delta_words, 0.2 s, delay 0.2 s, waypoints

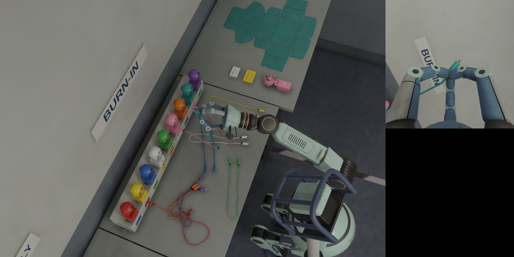R -27 1221 723, -98 -16 13, 20 -70 69, 1, tips 0 -9 133, 5 3 131, -8 6 134. Base. Camera 1868, -4 88 47, 100 4 0

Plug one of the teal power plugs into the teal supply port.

R up 100 tipnear 1 tipleft 7 close 1t500510493i491495493m513491488 B500500500
